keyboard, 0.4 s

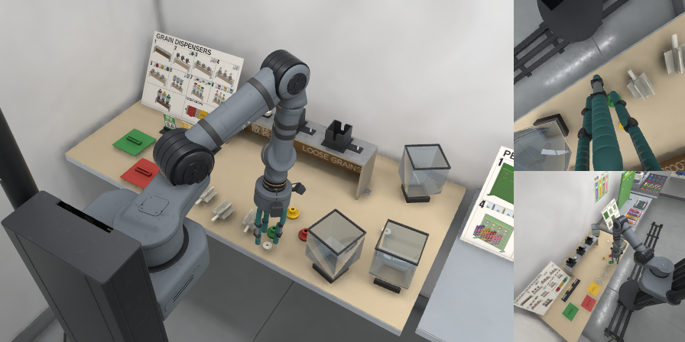R 21 1104 879, -10 99 -9, -92 -6 38, 46. Base. Camera 1164, 0 69 72, 100 1 0

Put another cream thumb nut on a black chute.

> d2 w1 k3 q6 j3
